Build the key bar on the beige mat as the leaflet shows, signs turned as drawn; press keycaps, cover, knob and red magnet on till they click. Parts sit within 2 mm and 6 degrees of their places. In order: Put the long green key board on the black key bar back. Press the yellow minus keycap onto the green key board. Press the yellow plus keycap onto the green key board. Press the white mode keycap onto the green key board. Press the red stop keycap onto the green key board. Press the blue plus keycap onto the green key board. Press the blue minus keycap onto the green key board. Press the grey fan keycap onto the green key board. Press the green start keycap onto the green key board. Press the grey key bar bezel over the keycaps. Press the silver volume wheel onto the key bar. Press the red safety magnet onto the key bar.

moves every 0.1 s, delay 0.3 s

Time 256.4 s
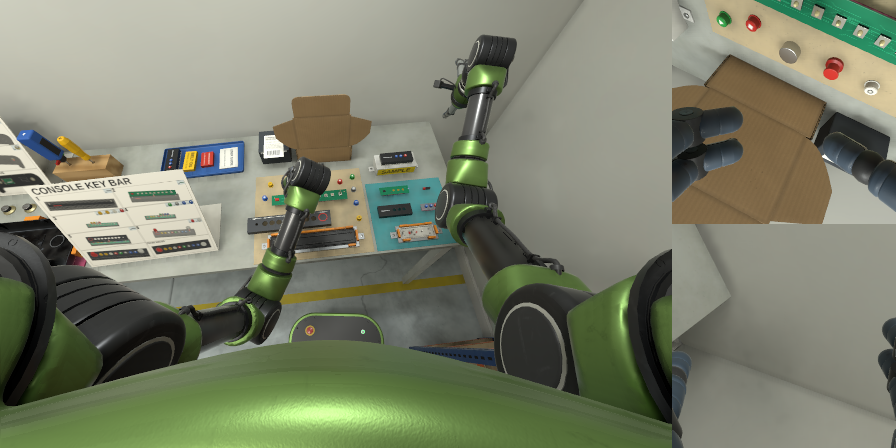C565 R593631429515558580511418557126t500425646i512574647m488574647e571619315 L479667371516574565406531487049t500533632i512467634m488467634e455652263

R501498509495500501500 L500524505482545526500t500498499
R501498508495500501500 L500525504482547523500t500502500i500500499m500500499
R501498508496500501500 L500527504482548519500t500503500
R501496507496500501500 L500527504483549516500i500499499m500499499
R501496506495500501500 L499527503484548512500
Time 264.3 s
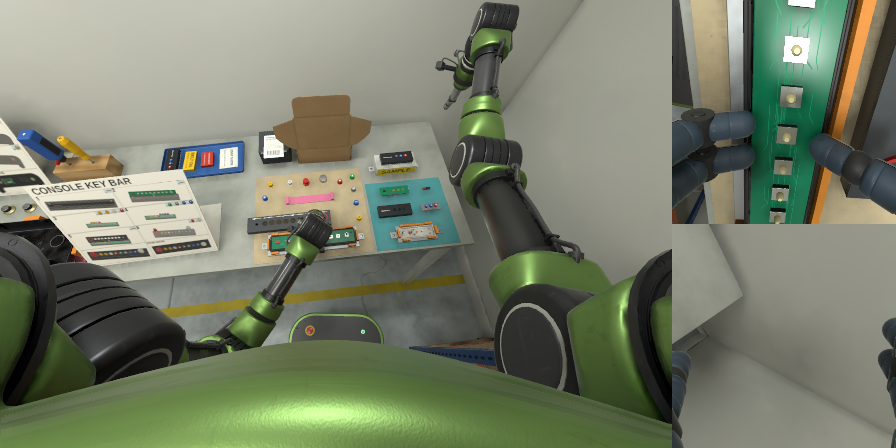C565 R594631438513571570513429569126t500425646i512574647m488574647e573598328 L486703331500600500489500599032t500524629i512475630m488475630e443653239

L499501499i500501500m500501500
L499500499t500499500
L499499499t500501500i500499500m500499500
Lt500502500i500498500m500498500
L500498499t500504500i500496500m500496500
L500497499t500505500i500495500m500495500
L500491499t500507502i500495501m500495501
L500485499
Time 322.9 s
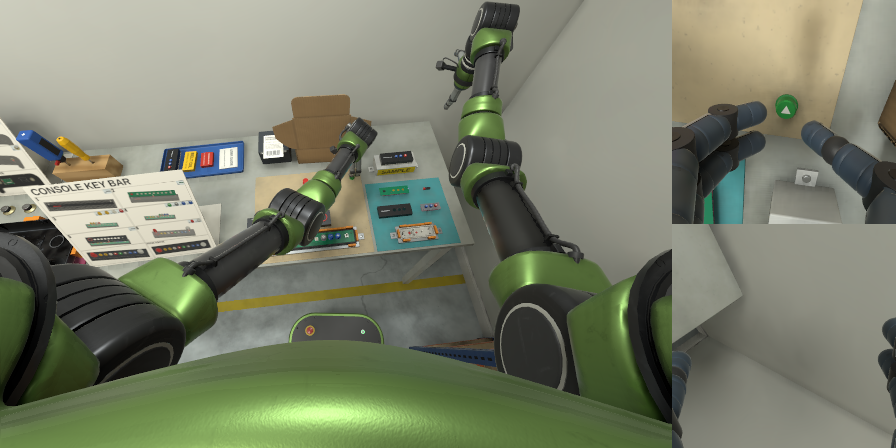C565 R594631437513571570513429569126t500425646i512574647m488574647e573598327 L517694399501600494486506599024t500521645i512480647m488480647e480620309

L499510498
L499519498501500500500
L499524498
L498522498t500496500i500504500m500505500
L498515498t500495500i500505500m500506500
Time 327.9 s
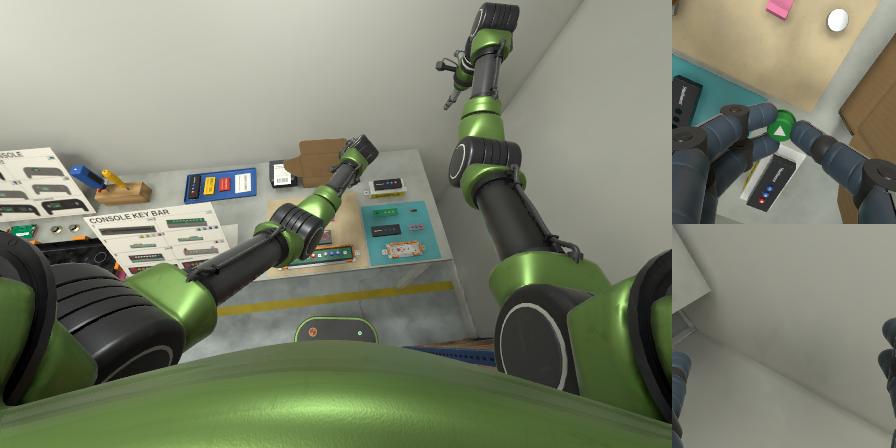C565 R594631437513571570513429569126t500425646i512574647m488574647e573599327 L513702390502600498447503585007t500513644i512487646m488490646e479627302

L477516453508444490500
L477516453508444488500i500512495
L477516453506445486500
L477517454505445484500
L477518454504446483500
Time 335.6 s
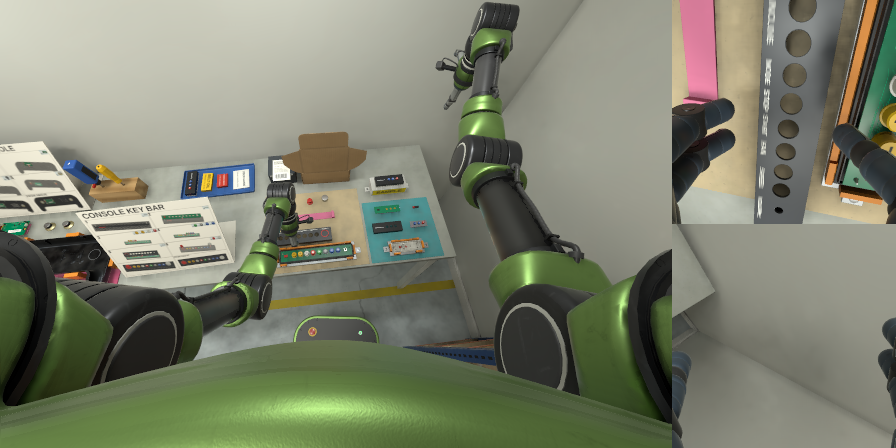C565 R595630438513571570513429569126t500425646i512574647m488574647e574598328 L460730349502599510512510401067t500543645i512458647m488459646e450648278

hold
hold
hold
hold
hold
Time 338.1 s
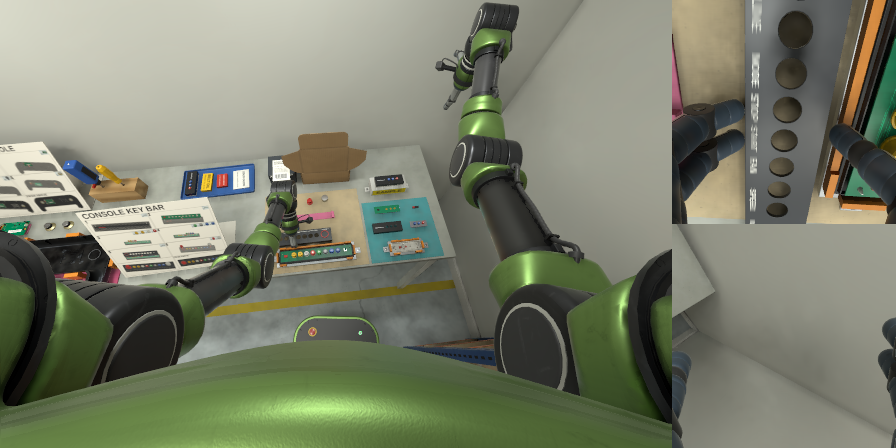C565 R594631438513570570513429569126t500425646i512574647m488574647e573598328 L459737348501600499512499401059t500540645i512465647m488465646e450643289

Lt500492499i500506499m500506499
Lt500486498i500510498m500510498
Lt500482497i500512498m500512498
Lt500488499i500506499m500505499
L499502499t500494500i500504500m500503500
L499495499t500496501
L499486499503500500500t500495501i500504500m500503500
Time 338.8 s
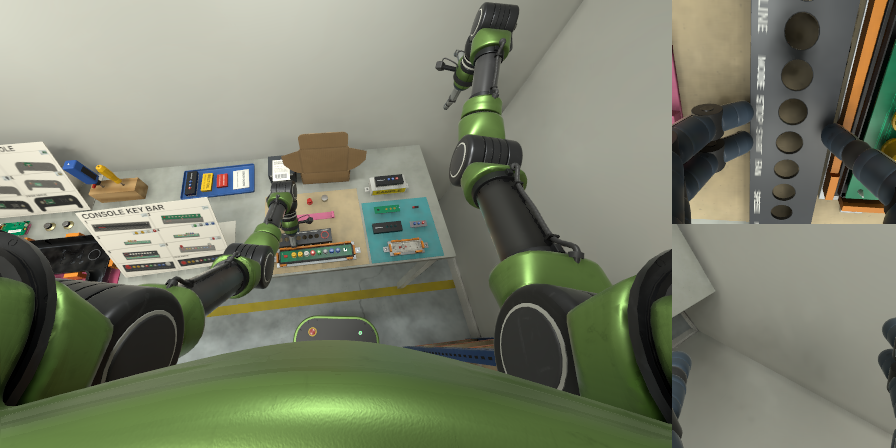C565 R594631438513571570513429569126t500425646i512574647m488574647e573598328 L459738348501600499512499401043t500532643i512472645m488472645e450643289

L499476499507502500500t500494500m500504500
L500470497512506500500t500493499i500505499m500505500
L501469494518514500500t500493499i500506499m500506500
L503472492520521500500t500499501i500502501m500501501
L502481494515518501500t500499502i500502501m500502501
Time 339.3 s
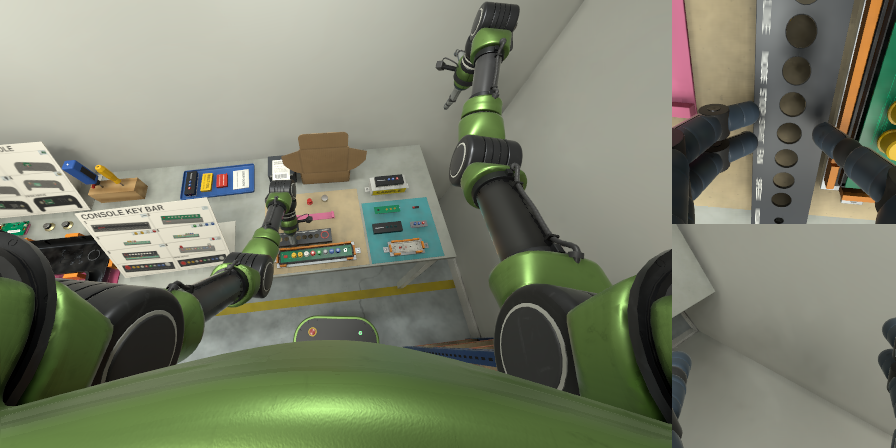C565 R595631437513571569513429569126t500425646i512574647m488574647e574598327 L459732348501600506510506401033t500527644i512476645m488476645e450647279

L502490497509511501500t500499502i500502501m500502501
Lt500497501i500503501m500504501
Lt500496500i500504500m500504500
Lt500495500i500504500m500505500
L499499498t500495500i500505500m500505500
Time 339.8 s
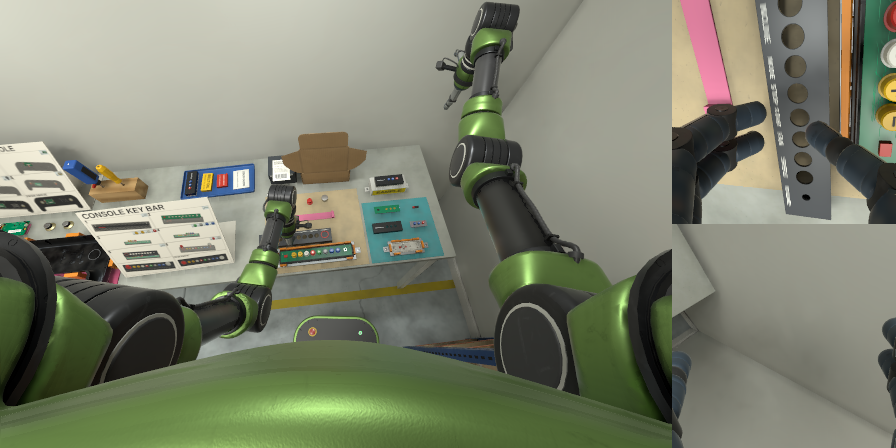C565 R595630438513571570513429569126t500425646i512574647m488574647e573598328 L460725348503597524491524403025t500523645i512480646m488480647e449651267

Lt500495500i500504500m500505500
Lt500495500i500504500m500505500
Lt500495500i500505500m500505500
Lt500495500m500505500
Lt500495500i500505500m500505500
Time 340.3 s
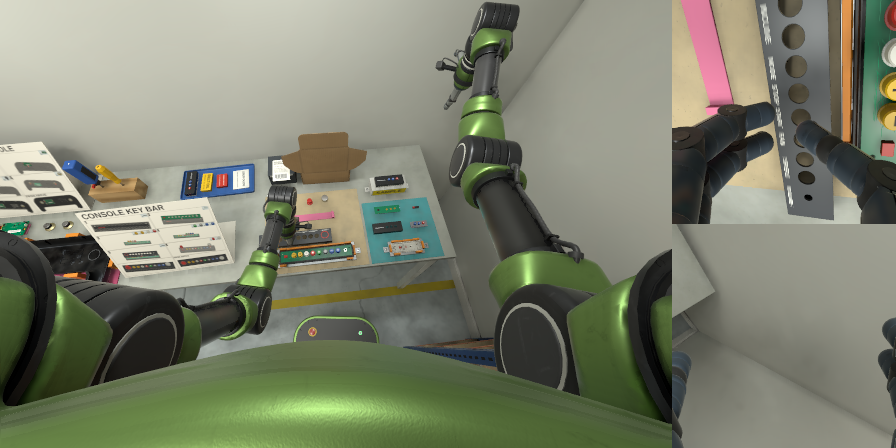C565 R594631438513571570513429569126t500425646i512574647m488574647e573598328 L460725347503597524490524404013t500516645i512486646m488487647e449651265

Lt500495500i500505500m500505500
L500497503502498500500t500509500i500491500m500489500
L502493511506495499500t500519500i500481500m500480500
L504486519509490498500t500526500i500474500m500474500
L505478526511485496500t500528500i500472500m500471500
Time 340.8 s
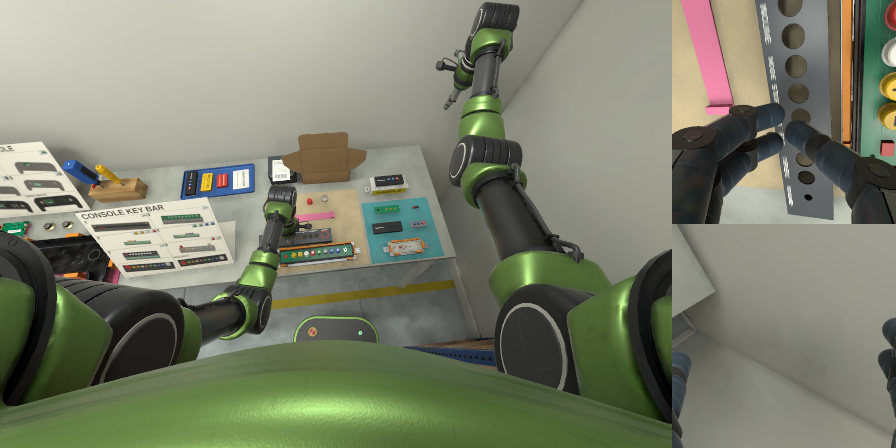C565 R594631438513571570513429569126t500425646i512574647m488574647e573598328 L460725347503597524490524404000t500509646i512492647m488493647e449651265

L506468529511478495500t500528500i500471500m500471500
L507459530511473493500t500527500i500471500m500471500
L507452528510469491500t500524500i500472500m500475500
L508447525509467489500t500519500i500480500m500477499
L509445522507467487500t500514500i500486499m500485499
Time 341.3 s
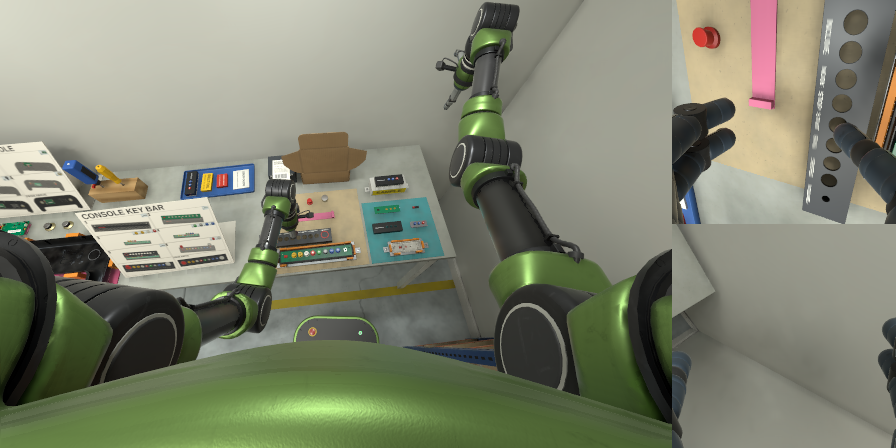C565 R595631438513571570513429569126t500425646i512574647m488574647e573598328 L462717357500593537510536407077t500548646i512454647m488454648e449651266

L510444519507467486500t500509499i500493499
L511443517506468484500
L512442513504469483500
L513442509503470481500
L514442504501472480500
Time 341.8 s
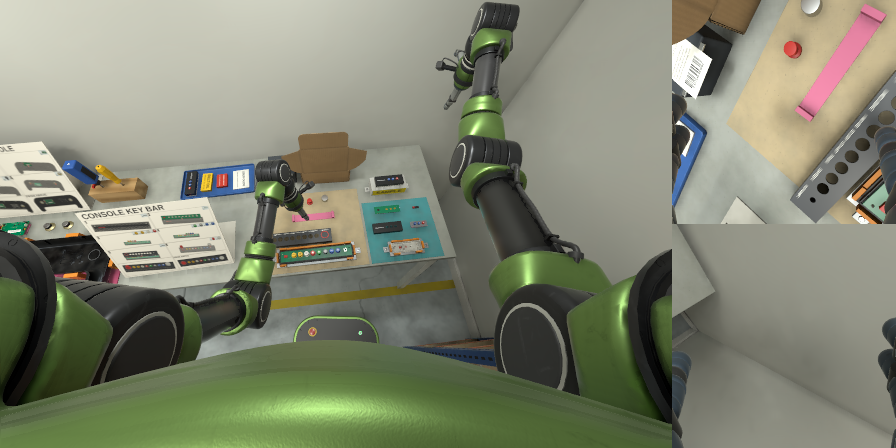C565 R595631438513571570513429569126t500425646i512574647m488574647e573598328 L466695367495589546556541427126t500574646i512426647m488426647e449651268

L515445500499475480500
L514450497498478481500
L513457494497482483500
L512464493498486485500
L509473494498490489500
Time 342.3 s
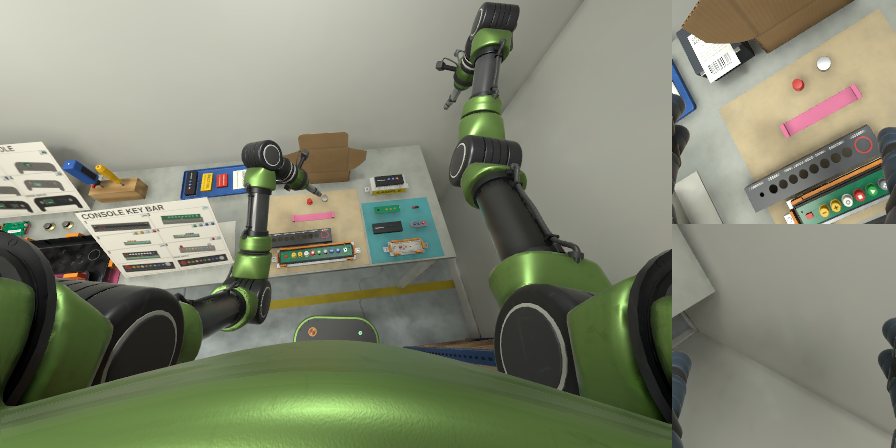C565 R594631438513571570513429569126t500425646i512574647m488574647e573598328 L471672370500588547588523458126t500575645i512426647m488426647e449650270

L505484496
hold
hold
hold
hold
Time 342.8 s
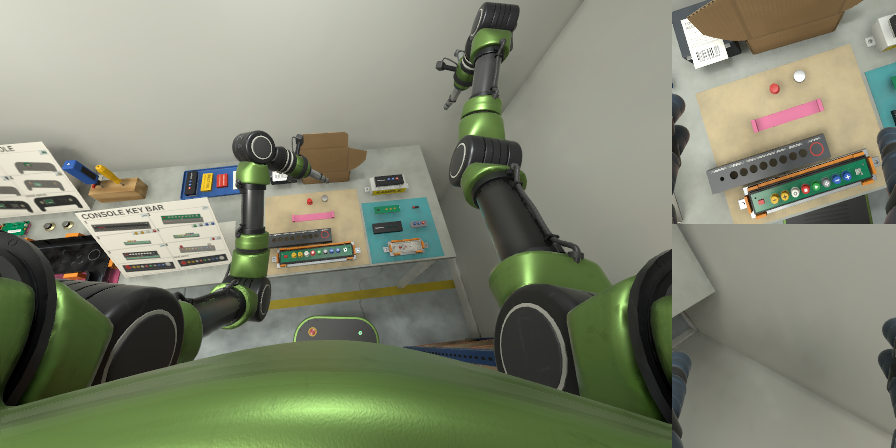C565 R594631438513571570513429569126t500425646i512574647m488574647e573598328 L476660368507589545596506473126t500575645i512426647m488426647e449650272

hold
hold
L499500498
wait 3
R499496498 L500497498
R499490498e500488502 L500491498e500491501
R499482498e500480501 L500483499e500482501
R499477498e500474501 L499478499e500476501
R499479498e500476501 L499480498e500479501
L499487498e500486501
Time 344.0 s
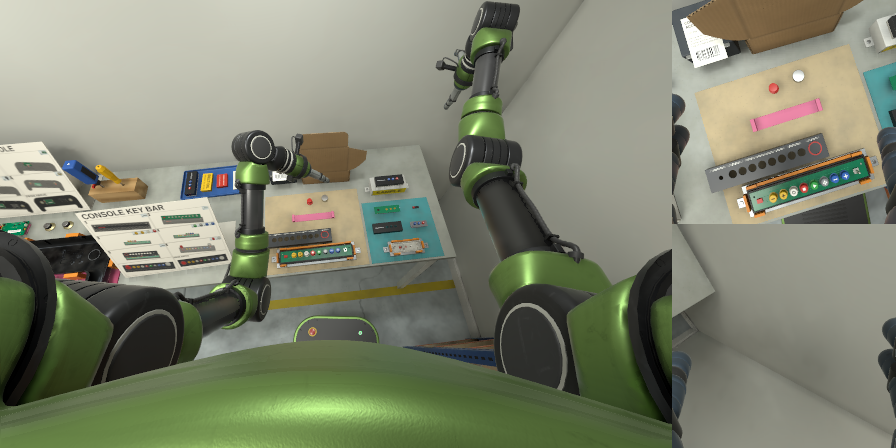C565 R594630438513571570513429569126t500425646i512574647m488574647e573598328 L476660368507589545596506473126t500575645i512426647m488426647e449650271

R500493498
hold
hold
hold
hold
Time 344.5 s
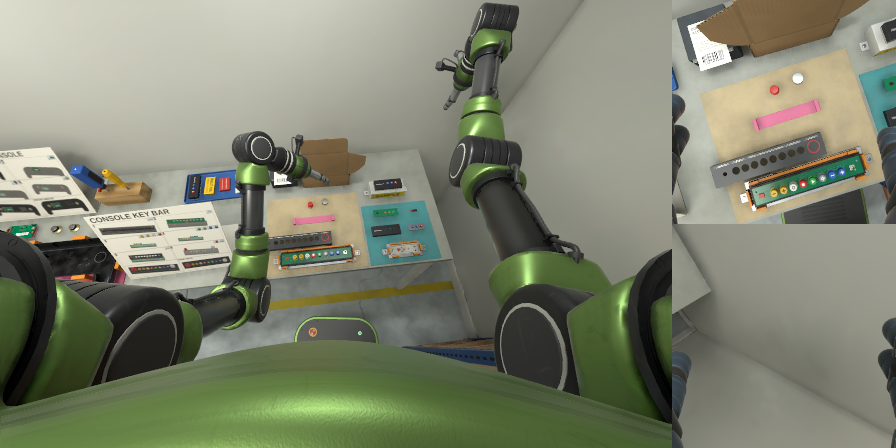C565 R594631438513571570513429569126t500425646i512574647m488574647e573599328 L476660368507589545596506473126t500575645i512426647m488426647e449650271

hold
L497511495500505502500t500492500i500509500m500508500
R499499498 L494525491501510505500t500488500i500512500m500512500
L489541486502517509500t500489500i500511500m500511500
L486552481502522512500t500489499i500511499m500510499
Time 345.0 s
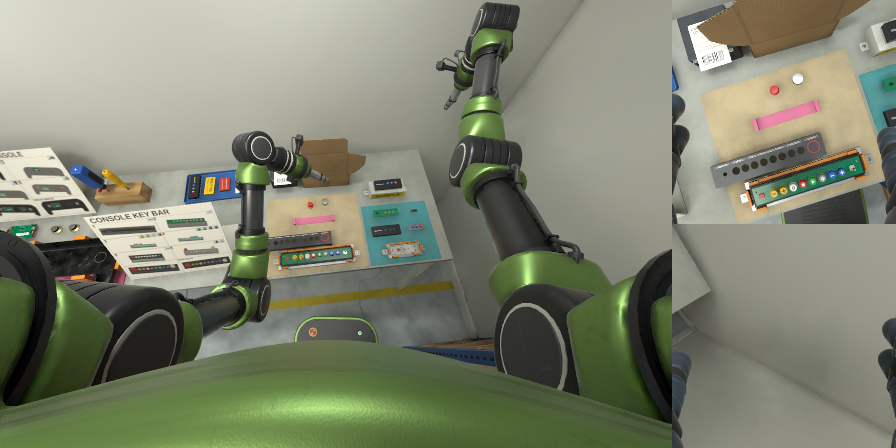C565 R595631438513571570513429569126t500425646i512574647m488574647e573598328 L476660368507589545596506473126t500575646i512426647m488426647e449650271

L483560477503526515500t500489500i500511500m500510500
L482565475503529516500t500489500i500511500m500511500
L481567474502530517500t500488500i500512500m500512500
L481568474500531517500t500489500i500511500m500511500
L481569474497531517500t500497500i500502500m500501500
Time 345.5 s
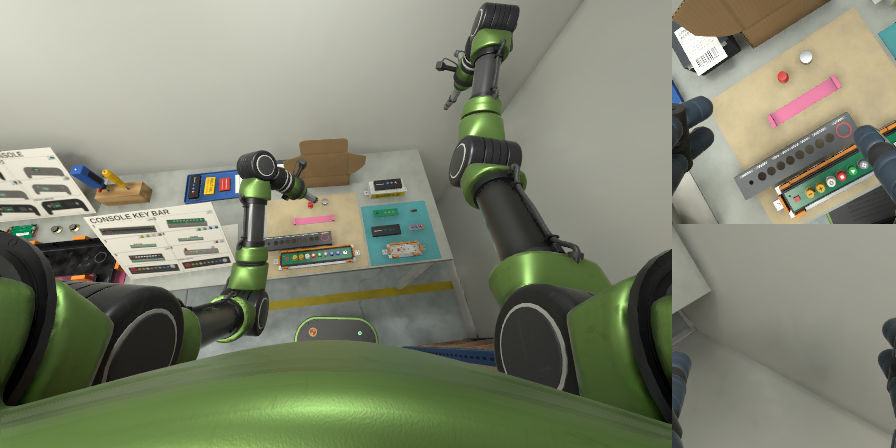C565 R595631438513571570513429569126t500425646i512574647m488574647e574599328 L470682361506589546581523446090t500554646i512447647m488446647e448652262

L482570476493530516500t500492500i500507500m500506500
L484570478489529514500t500498500i500501500m500501500
L486570482486527513500t500492499i500506499m500507499
L489567486482524510500t500501500i500500499m500501500
L492563490479521508500i500499500m500501500
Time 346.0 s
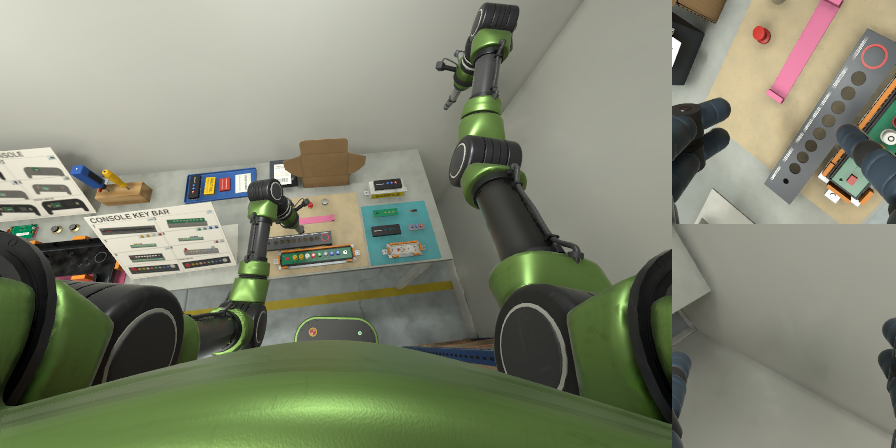C565 R595631438513571570513429569126t500425646i512574647m488574647e573598328 L463711352504592539544534417068t500543646i512458647m488457647e448653258

L495550494477516506500t500503500
L497536497477512504500
L499519498483507503500
hold
L499501498496501501500
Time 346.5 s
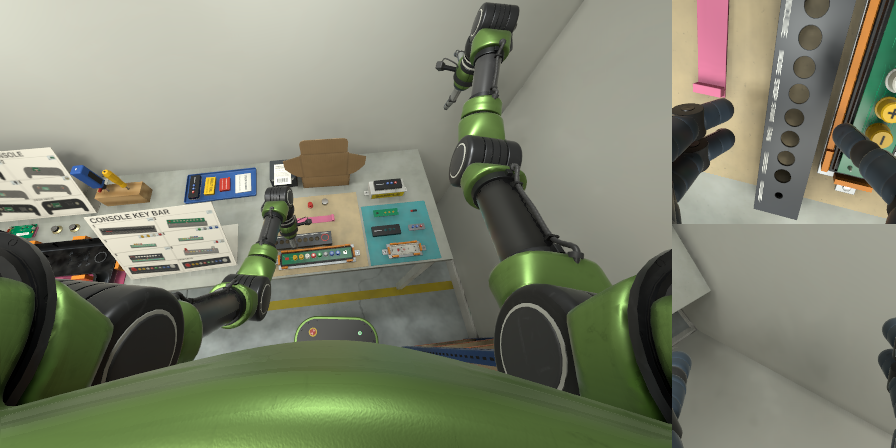C565 R595631438513571570513429569126t500425646i512574647m488574647e574598328 L460734348501599514516514402068t500543646i512458646m488458647e449650272

L499499498
hold
hold
L489501498502500500500
L478503497503500500500
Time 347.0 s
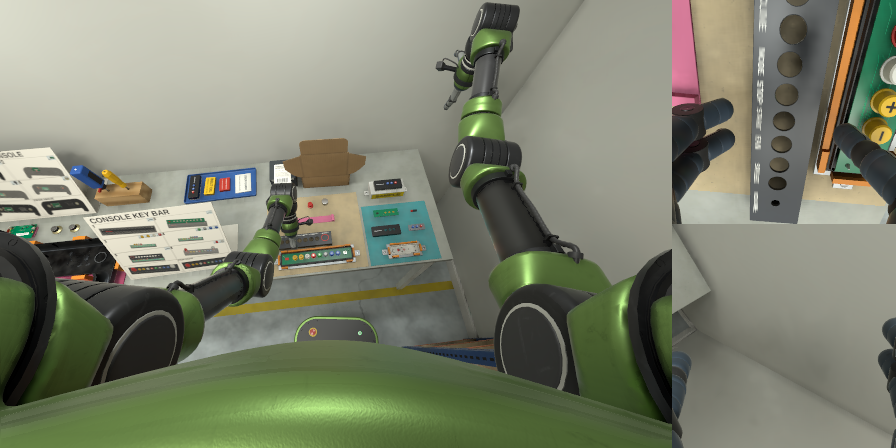C565 R595631437513571570513429569126t500425646i512574647m488574647e573599328 L459737347500600502512502401068t500543645i512458646m488458647e450645284

L465504494504500500500
L458504493
L454504493501500500500
L454506493498500500500
L460510494496500500500
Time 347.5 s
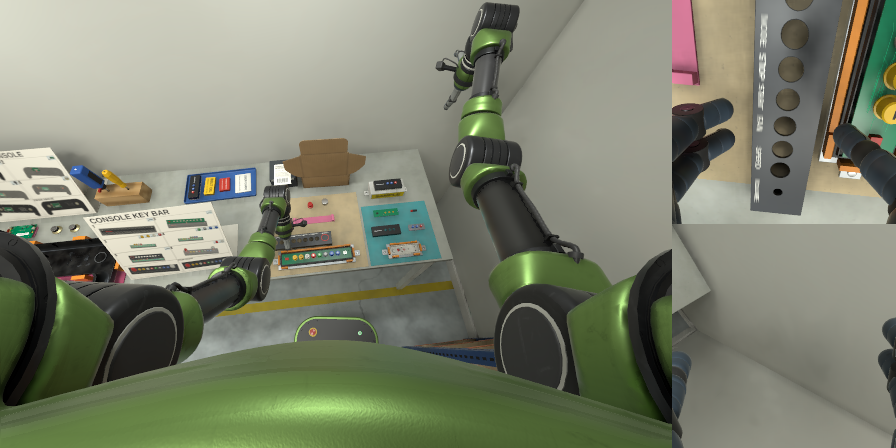C565 R594631437513571570513429569126t500425646i512574647m488574647e573599327 L452738346500600505512505401068t500543645i512458646m488458647e448646281

L469515496496500500500
L482517498
L491517498t500496500i500504500m500504500
L497513498t500495500i500505500m500505500
L499508498t500495500i500505500m500505500
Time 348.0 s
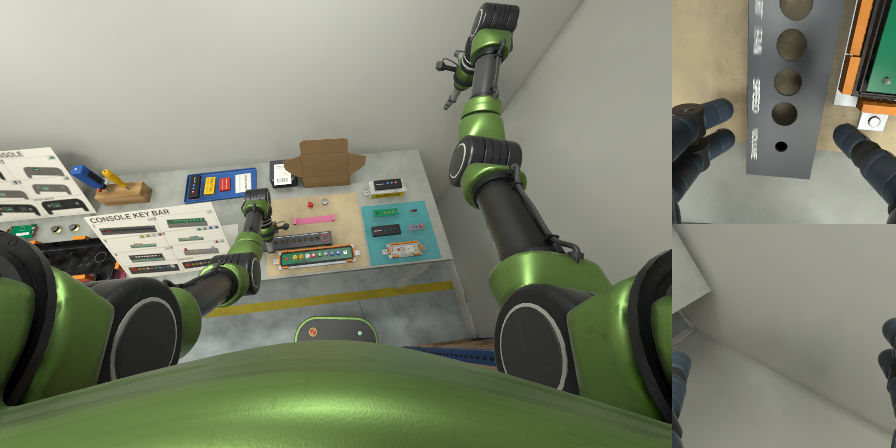C565 R595631438513571570513429569126t500425646i512574647m488574647e574598328 L435743344501600502512502401068t500543645i512458646m488458647e442644285

Lt500495500i500505500m500505500
Lt500495500i500505500m500505500
Lt500495500i500505500m500505500
Lt500497500i500502500m500502500
Lt500491498i500506499m500507499
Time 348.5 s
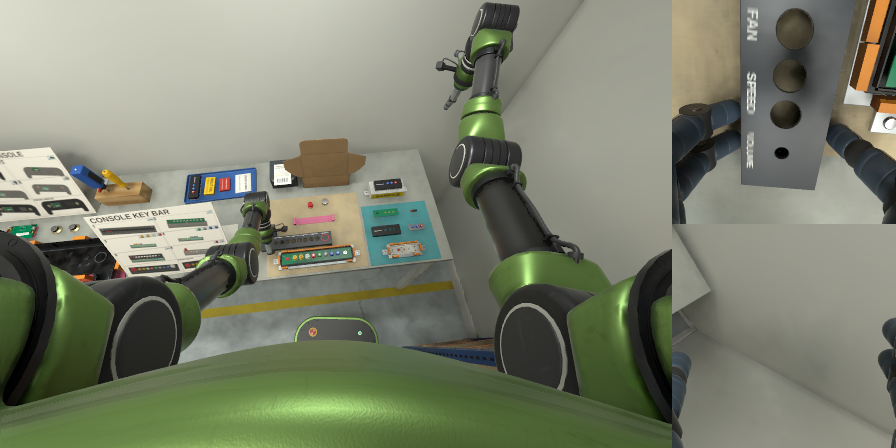C565 R595631437513571570513429569126t500425646i512574647m488574647e574599328 L435747344500600502512502401055t500536645i512464647m488464647e441643289

Lt500485497i500511498m500512498
Lt500483496i500513498m500513497
Lt500483496i500514497m500514497
hold
Li500514498
hold
L501498499
hold
hold
L500499498
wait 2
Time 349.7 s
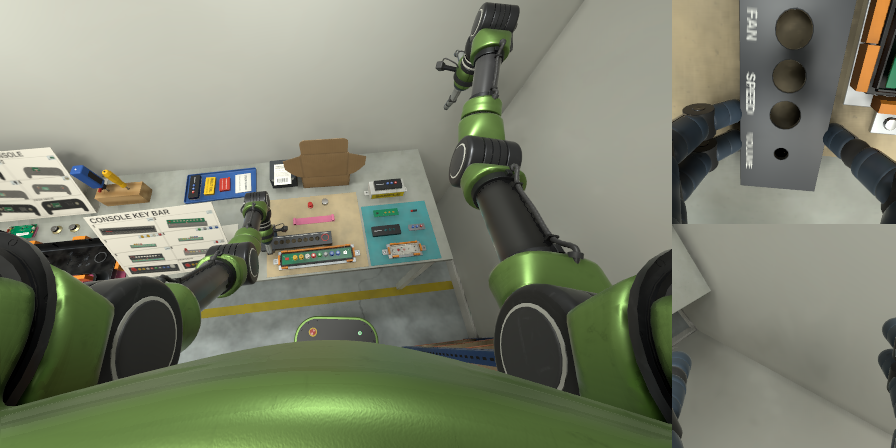C565 R595631437513571570513429569126t500425646i512574647m488574647e574599327 L435747344500600502512502401053t500535645i512465647m488465646e441643289

L499499501
L499499505
L499499509
L499498511
L499498510
L499498508t500487497i500510498m500511498
Lt500496500i500504500m500504500
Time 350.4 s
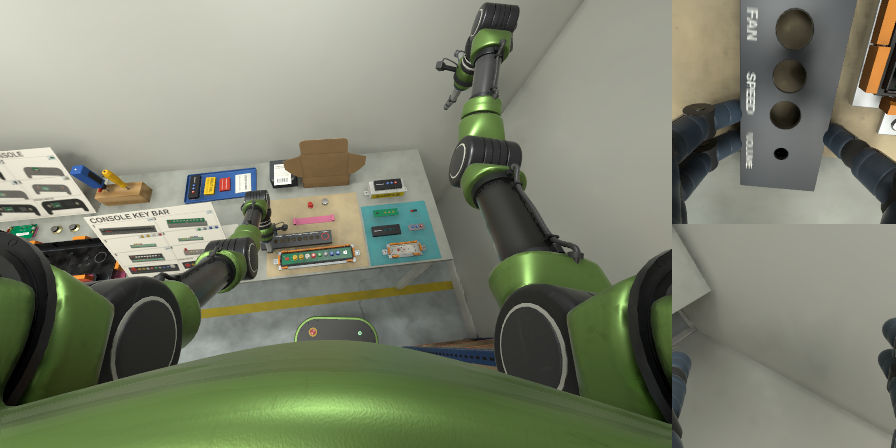C565 R595631438513571570513429569126t500425646i512574647m488574647e574599328 L435747346500600502512502401052t500535645i512465647m488465646e441641292

Lt500501500i500499500m500499500
Lt500502500i500498500m500498500
Lt500502500i500496500m500496500
Lt500503500i500496500m500496500
Lt500506500i500495500m500495500
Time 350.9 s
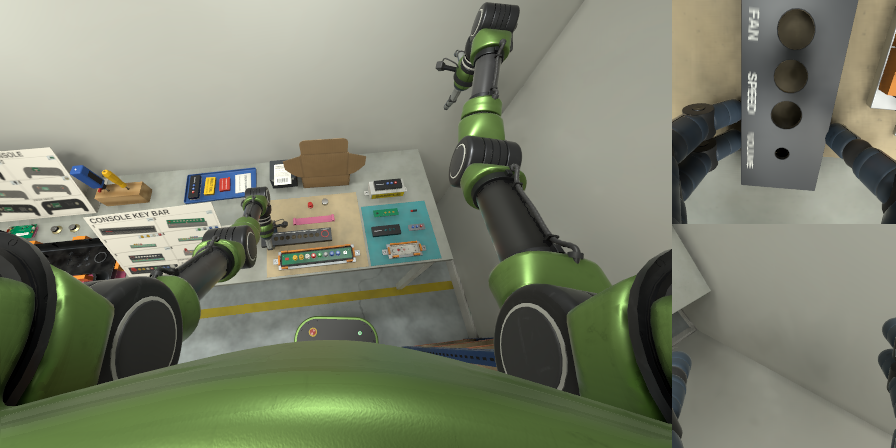C565 R595631437513571570513429569126t500425646i512574647m488574647e574599327 L434747349500600502512502401056t500537645i512464647m488464647e440638297

Lt500505500
hold
hold
hold
hold
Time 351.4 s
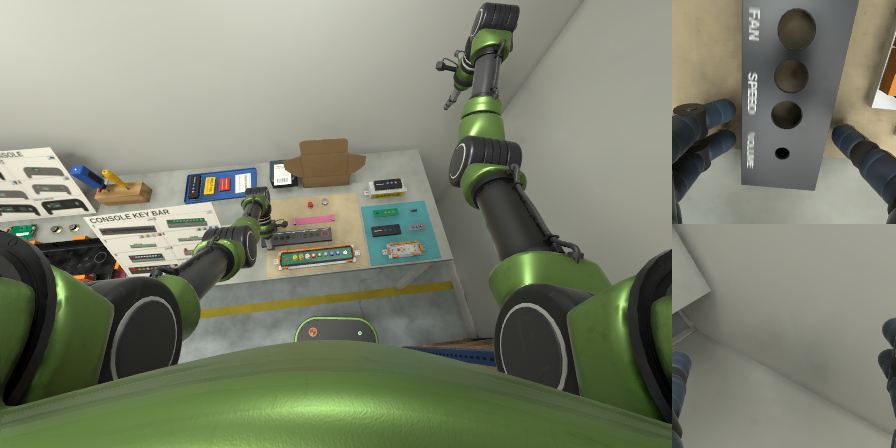C565 R595631437513571570513429569126t500425646i512574647m488574647e574599327 L434747349500600502512502401068t500543645i512458647m488458647e440637297

L500497499
L501490499
L504482499
L518478500
L533479502
L547484504
L554488505
L551491504
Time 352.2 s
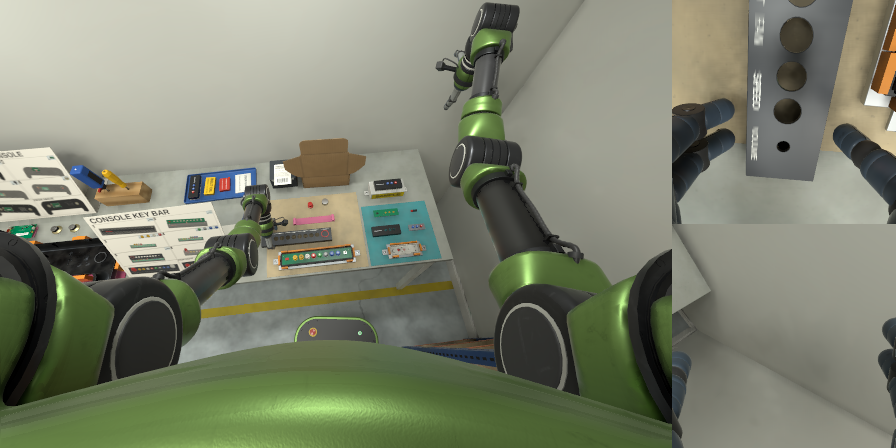C565 R595631437513571570513429569126t500425646i512574647m488574647e574599327 L436743349500600502512502401068t500543645i512458647m488458647e442641292

L544492503
L528495501
L514497500
hold
hold
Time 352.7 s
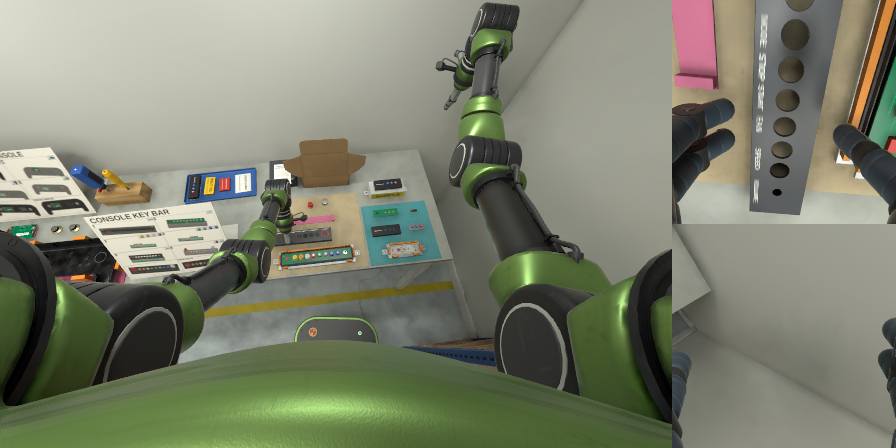C565 R594631437513571570513429569126t500425646i512574647m488574647e573599327 L457738352500600502512502401068t500543645i512458647m488458647e450641291

hold
L500499499
L500504499
L501514499
L501522498499501500500
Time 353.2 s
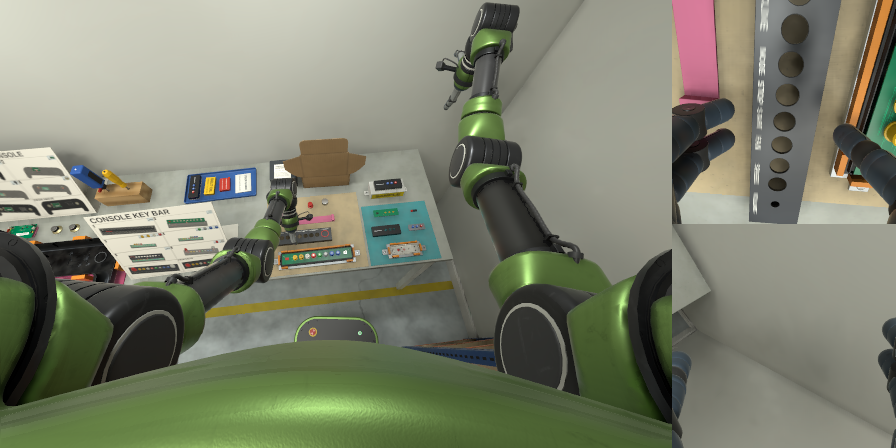C565 R595631437513571570513429569126t500425646i512574647m488574647e574599327 L459738352500600502512502401068t500543645i512458647m488458647e451641291

L501523498
L500518498t500495500i500505500m500505500
L499511498
L499505497t500495500i500505500m500505500e502482523
Lt500495500i500505500m500505500e501491511
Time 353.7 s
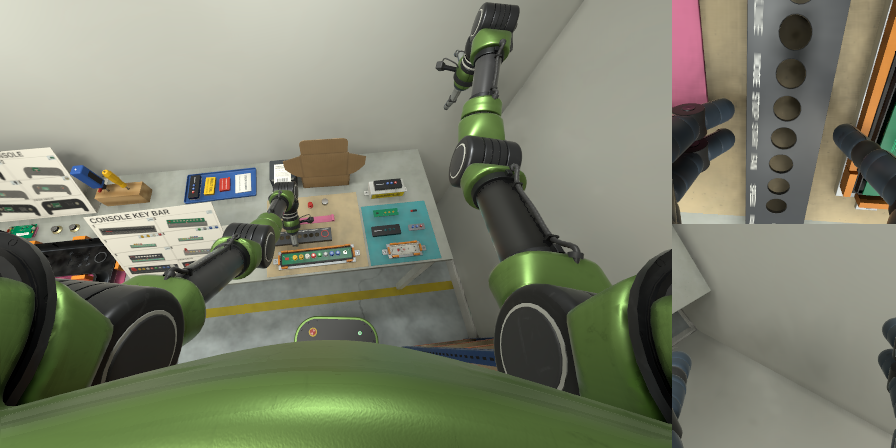C565 R595631437513571570513429569126t500425646i512574647m488574647e573599327 L459745352500600501511501401066t500542645i512459647m488459647e452634302

Lt500500501i500505500m500505500
Lt500501500i500505500m500505500
Lt500497500i500502500m500502500
Lt500489498i500505499m500505499
Lt500482497i500509498m500509498
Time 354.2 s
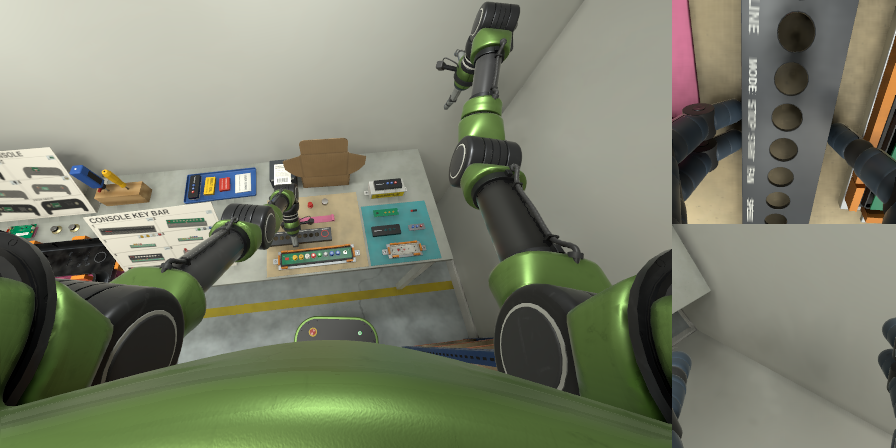C565 R595630437513571570513429569126t500425646i512574647m488574647e573599327 L459747352500600501511501401056t500539646i512466647m488466647e452629308

Lt500482496i500512497m500512497
Lt500483496i500514497m500514497
hold
L500494498
L500487498
L500480497501501500500
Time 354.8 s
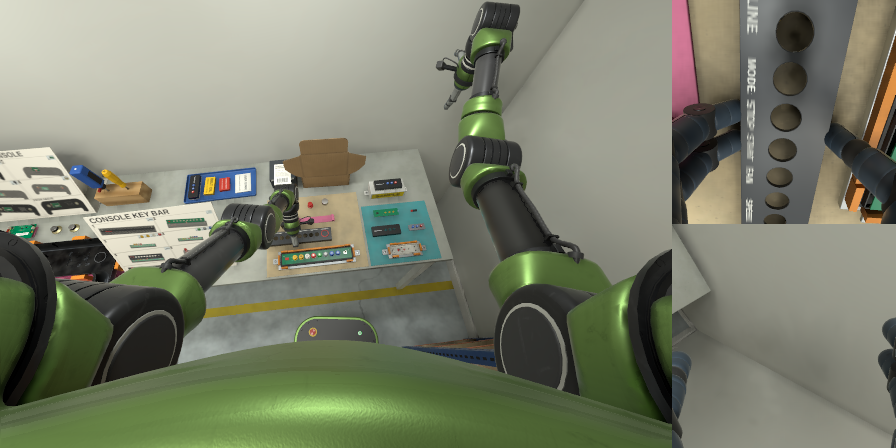C565 R595630437513571570513429569126t500425646i512574647m488574647e573599327 L459747352500600501511501401053t500535645i512466646m488466646e452630308

L500473496504504500500
L500468495507508500500
L502471493510517500500
L505477491511526501500
L507484489510533502500
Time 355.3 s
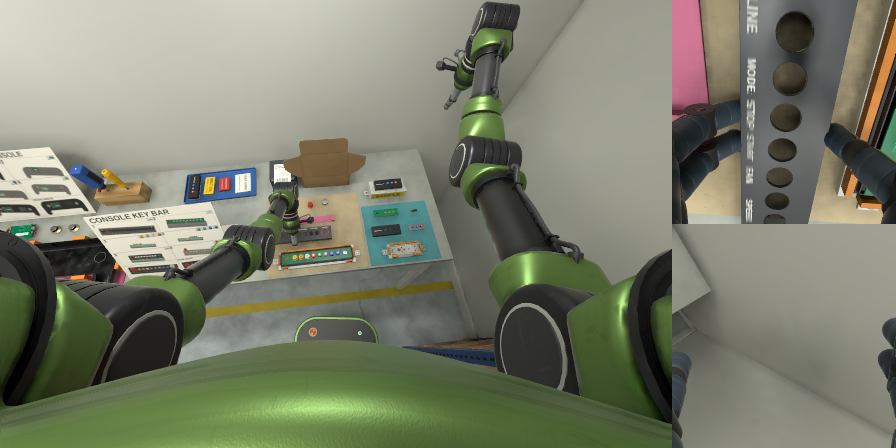C565 R595630437513571570513429569126t500425646i512574647m488574647e573599327 L460742352500600502510502400052t500535645i512466646m488466646e451639295

L509488489507536503500
L509491489504537503500
L509493490502537504500
L509494490501537505500
L509494490499537505500
